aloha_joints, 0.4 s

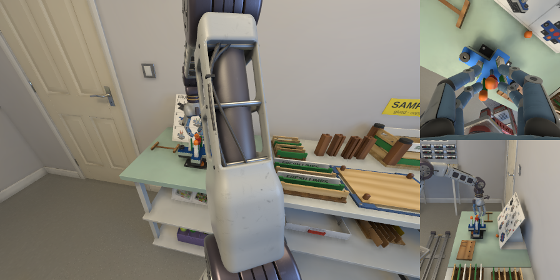R joints 39 24 95 0 61 81, 744 -350 171, 0 0 -100, -50 -87 0, 29, tips 18 -22 147, 18 23 146, -18 22 147, -18 -22 147. Torso joints 315. Base. Head -52 31. Camera 295 119 511, 52 -68 -51, -79 -61 0
[0.679, 0.416, 1.656, 0.001, 1.070, 1.416, 0.23, 0.018, -0.022, 0.147, 0.018, 0.023, 0.146, -0.018, 0.022, 0.147, -0.018, -0.022, 0.147, 0.315, 0.000, 0.000, 0.000, -0.915, 0.541]

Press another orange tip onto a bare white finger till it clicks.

[0.681, 0.425, 1.673, 0.001, 1.043, 1.415, 0.23, 0.018, -0.023, 0.147, 0.018, 0.023, 0.146, -0.018, 0.019, 0.148, -0.018, -0.019, 0.148, 0.315, 0.000, 0.000, 0.000, -0.915, 0.541]
